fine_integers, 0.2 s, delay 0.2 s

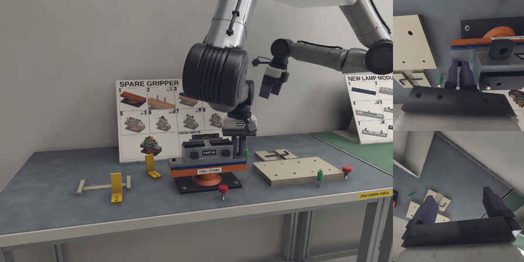R 189 -233 209, 23 0 -97, 0 -100 0, 94. L 134 132 89, -1 1 -100, 83 56 0, 9. Base. Camera -242 880 392, 55 -78 -28, -82 -58 0
18859,-23290,20876,31183,-19,3567,9400,13370,13158,8898,-14625,-27704,-16,924,0,0,0

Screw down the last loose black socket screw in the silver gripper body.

18859,-23318,20882,31182,-18,3566,9400,12181,12972,8895,-25836,-17804,69,0,-2,1,0
